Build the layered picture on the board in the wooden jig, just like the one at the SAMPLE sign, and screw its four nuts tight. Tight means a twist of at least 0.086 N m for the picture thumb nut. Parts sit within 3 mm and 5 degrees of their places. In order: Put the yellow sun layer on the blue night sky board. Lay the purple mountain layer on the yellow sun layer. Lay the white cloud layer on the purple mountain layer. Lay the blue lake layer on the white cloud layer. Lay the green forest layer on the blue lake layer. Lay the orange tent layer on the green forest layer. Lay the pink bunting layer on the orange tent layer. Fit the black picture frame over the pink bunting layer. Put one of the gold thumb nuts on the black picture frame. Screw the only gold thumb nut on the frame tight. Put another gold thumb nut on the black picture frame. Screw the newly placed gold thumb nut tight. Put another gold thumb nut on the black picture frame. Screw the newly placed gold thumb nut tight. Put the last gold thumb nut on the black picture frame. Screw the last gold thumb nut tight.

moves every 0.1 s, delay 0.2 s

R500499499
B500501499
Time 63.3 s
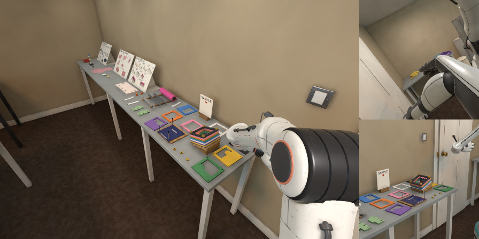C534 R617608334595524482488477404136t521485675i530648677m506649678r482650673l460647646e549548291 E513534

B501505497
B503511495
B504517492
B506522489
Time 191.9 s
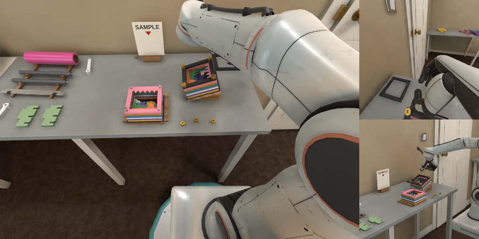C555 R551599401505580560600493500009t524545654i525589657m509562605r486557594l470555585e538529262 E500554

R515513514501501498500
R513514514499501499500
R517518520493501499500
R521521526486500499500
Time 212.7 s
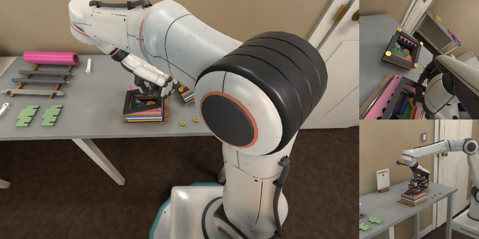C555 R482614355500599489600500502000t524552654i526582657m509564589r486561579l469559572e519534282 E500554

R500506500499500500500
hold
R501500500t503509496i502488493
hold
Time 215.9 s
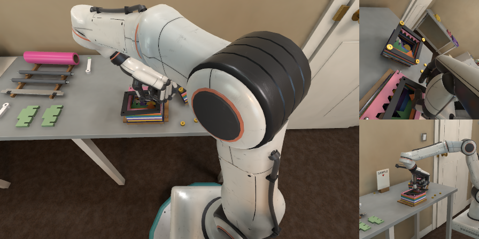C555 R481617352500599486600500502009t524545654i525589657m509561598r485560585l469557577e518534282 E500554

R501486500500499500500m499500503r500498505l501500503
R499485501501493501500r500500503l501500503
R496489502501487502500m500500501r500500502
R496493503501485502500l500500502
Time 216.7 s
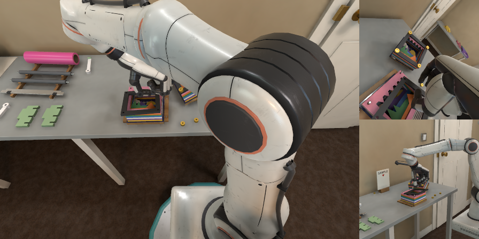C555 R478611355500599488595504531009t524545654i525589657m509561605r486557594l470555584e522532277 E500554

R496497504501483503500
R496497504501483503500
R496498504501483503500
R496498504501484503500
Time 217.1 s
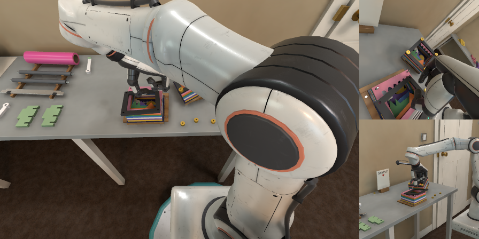C555 R476610357500599488585507552009t524545654i525589657m509561605r486557594l470555584e526530272 E500554

R496498504500484503500
R496499504500484503500
R497499504500483503500
R497500504500483504500
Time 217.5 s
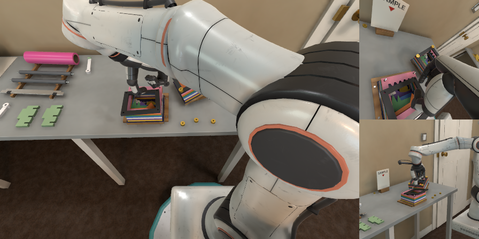C555 R474610359499599487569510572009t524545654i525589657m509561605r486557594l470555584e530530269 E500554

R496501505500484504500
R496502505500484503500
R496502504500484503500
R496502504499484503500
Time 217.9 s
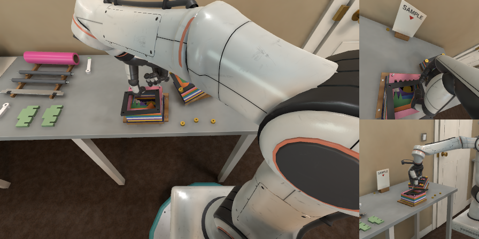C555 R471611361499599486545513588009t524545654i525589657m509561605r486557594l470555584e534529266 E500554

R496502505499483503500
R497503505499483503500
R496503505499483503500
R496503505499484503500
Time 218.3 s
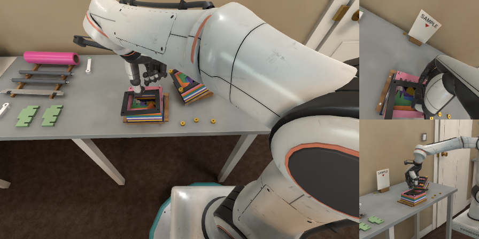C555 R469612363499599483523516596009t524545654i525589657m509561605r486557594l470555584e535529264 E500554

R496503504499484502500
R497503504498485502500
R497502504498486502500
R499501503499492502500
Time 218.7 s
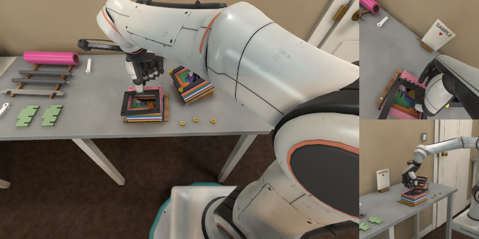C555 R467614365502598480495520598009t524545654i525589657m509561605r486557594l470555584e535529265 E500554

hold
R501499500501500501500
hold
hold
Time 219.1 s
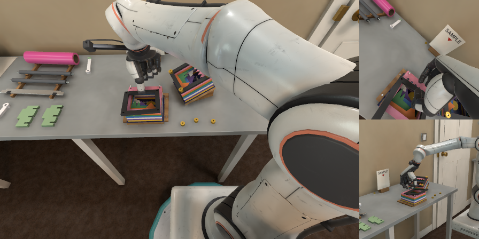C555 R466614366502598480487521597009t524545654i525589657m509561605r486557594l470555584e535529266 E500554

R501507498501501500500
R501513497502502501500
R501514497
R501509497
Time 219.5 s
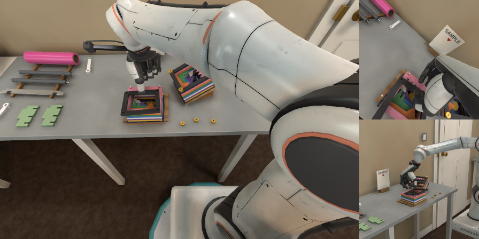C555 R466616366502598481488519597009t524545654i525589657m509561605r486557594l470555584e535529265 E500554

R501504498
hold
R501501499
hold
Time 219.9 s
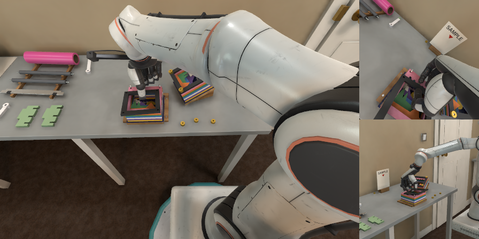C555 R466620365501598482489518598008t524545654i525588656m509561605r486557594l470555584e536529265 E500554

hold
Ri499500500
Rt500502500i500498500
Rt500505500i500496500
hold
Ri500496501
Rt500502500i501496501
Rt500502500i501496500
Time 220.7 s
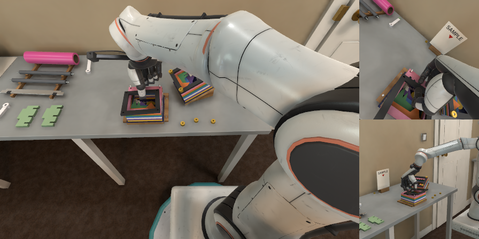C555 R466620365501598482489518598002t525550654i525585656m509561605r486557594l470555584e536529265 E500554

Rt500500499i500499499
Rt500502498i500497498m500500498r500500497l501501498
R501500499t500503498i500496498m500500496r500500496l501501497
R501496499501500500500m500500496
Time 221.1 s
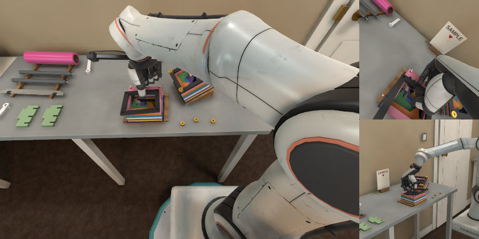C555 R466620365501598482489518598001t525550654i526583656m509561605r486557594l470555584e536529265 E500554

R501492499503500501500i500497499m500500497r500501497l500500498
R501489499506500502500m500500498r500501497l500500498
R501489499509500502500t501504499i501496499m500500497r500501497l500501498
R501490498510500502500t501505498r500501497l500501498
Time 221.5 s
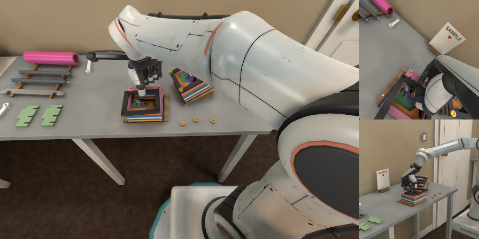C555 R466618365500599485489515598000t524550654i526582656m509562600r486557589l470556581e538529262 E500554

R501492498510500502500t501506498i501495498m500501497
R501495499506500501500t501507497i501494497r500501498l501500498
Rt501508497i501493497m500501498r499501498
R501499500m500500498r499501498l500501498
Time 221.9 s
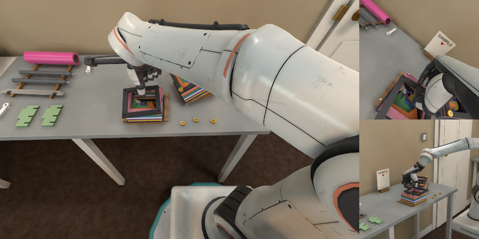C555 R466614365497600499489500599001t525550654i526582656m509563597r486559586l469557578e542529257 E500554

Rt501509496i501492496m500500497r500501498
hold
Rt501510495i501490495m500500498r500501498l501500498
hold
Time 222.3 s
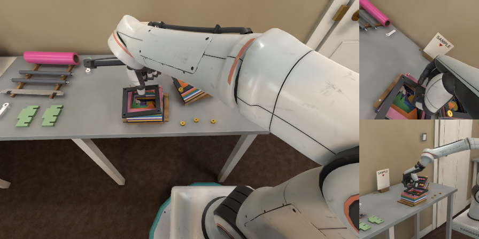C555 R466614365497600499489500599001t524550655i526582657m509563594r486560584l469558576e542529257 E500554

R501500501t502512495i502489495m500501498r499501498
Rm500501498r500501498l500501499
hold
Rt502513494i503488494m500500498r500501498l500501498
hold
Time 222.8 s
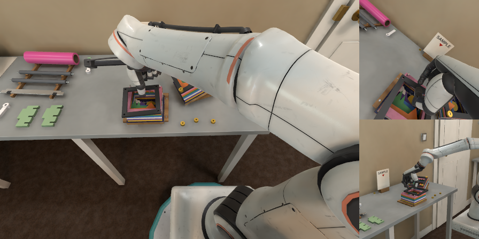C555 R466614366497600499489501599001t524551655i526582657m509564591r486561581l469559574e542529257 E500554

R502499501500501500500
R503499503500502500500
R503499505500503500500
R503499506500503500500
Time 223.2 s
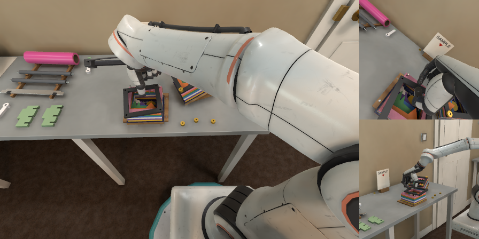C555 R467614366497600499490501600000t525551655i527581657m509564589r486561580l469559572e542529257 E500554

R504499506500503500500
R504500505501503500500
R503500505501503500500
R503500505500503500500
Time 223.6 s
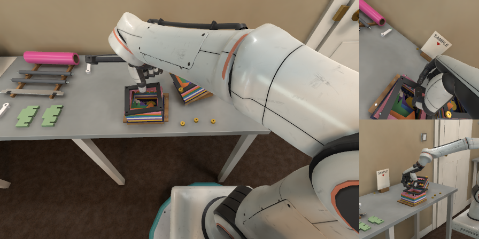C555 R468614369497600500495500600000t525551655i527581657m509564589r486561580l469559572e541529258 E500554

R503499504
hold
hold
hold
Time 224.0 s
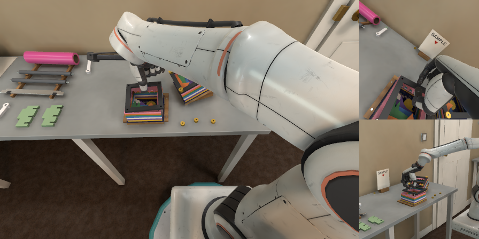C555 R469614371497600500498500600000t525551655i527581657m509564589r486561580l469559572e540529259 E500554

R501499500498500500500
R501499500497500500500
R501499501498502500500
R501499500499504500500
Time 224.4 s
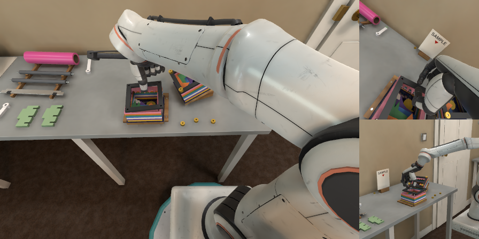C555 R469614371497600497498503600000t525551655i527581657m509564589r486561580l469559572e539529260 E500554

R501499500499504500500
R501499501500503500500
R501499501500504500500
R500499500500504500500
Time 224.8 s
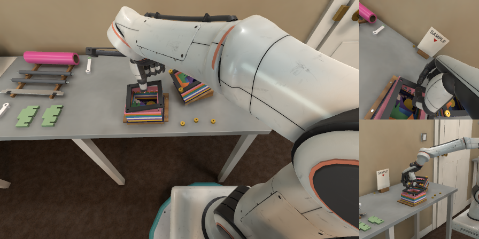C555 R469614371497600496503504600000t524551655i527581657m509564589r486561580l469559572e538529261 E500554

Rt504513494
hold
hold
R501499499500498500500t505518490i502483490
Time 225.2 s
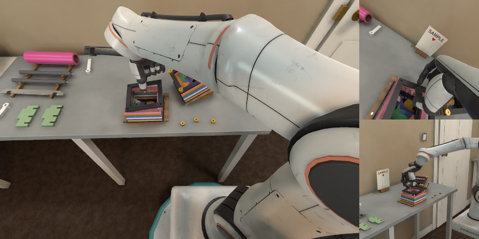C555 R469614371497600497506504600000t524551655i527582657m509564589r486561580l469559572e538529262 E500554

R501499499500496500500t505521488i502481488
R501499499500495500500t505522488i502479488
R501498499500496500500i500479487
R502497499500498500500
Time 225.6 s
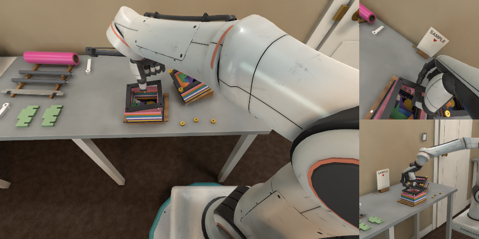C555 R469614371498600496499504600000t525551655i529581658m509564589r486561580l469559572e538529261 E500554

R502496499
R501496500500500501500
R501496500
hold
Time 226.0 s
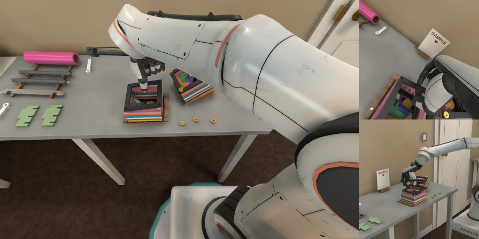C555 R469613371497600496498504600000t525551655i527581658m509564589r486561580l469559572e539529260 E500554

hold
hold
R500500501
hold
R500500502
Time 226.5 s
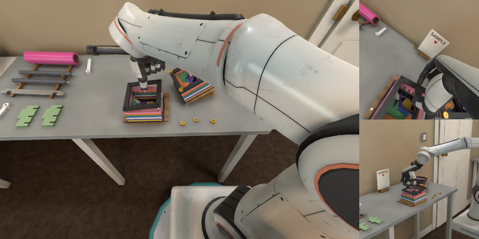C555 R469612371497600496498504600000t525551656i527581658m509564589r486561580l469559572e539529260 E500554

R500501502
R500502501t505523487i502479487
R501503500
R501503499
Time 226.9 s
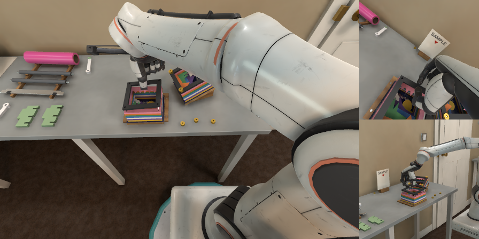C555 R468613372497600496498504600000t525551656i528581658m509564589r486561580l469559572e538529261 E500554

R501502499
R501501499
hold
hold
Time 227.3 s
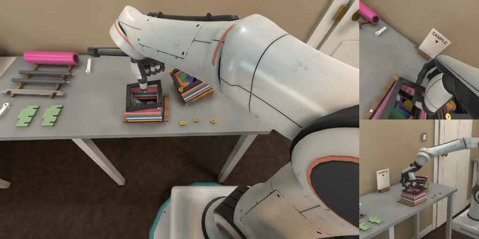C555 R468615372497600496498504600000t526551656i530581658m509564589r486561580l469559572e538529261 E500554

hold
R501497500
R501496500
R501494499t506523487i500479487
R501494499
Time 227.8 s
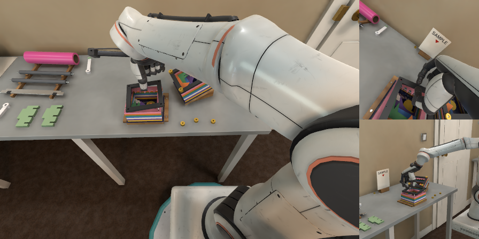C555 R468614372497600496498504600000t526551656i530581658m509564589r486561580l469559572e538529261 E500554

R502496500500502501500
R502499501500504502500i504480488
R501501502499505503500
R501502502499505504500
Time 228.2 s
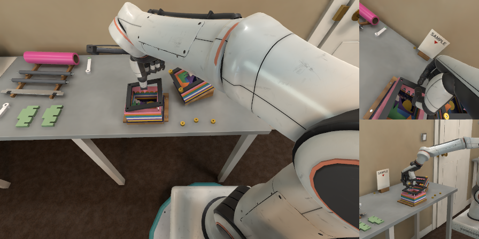C555 R469613372496600496500504600001t525551656i526581658m509564589r486561580l469559572e539529261 E500554

R502502501500505504500
R502502501500505503500
R501502501500504502500
hold
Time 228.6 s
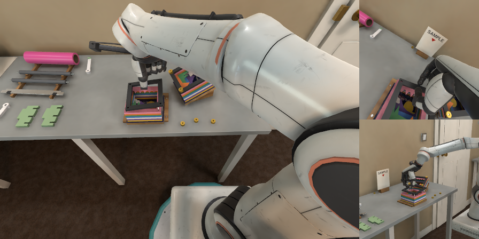C555 R469614373490599496507505600001t524551656i525581658m509564589r486561580l469559572e539529261 E500554

hold
hold
R500500500
R500501500t506518490i503485491
Rt502506497i501495497
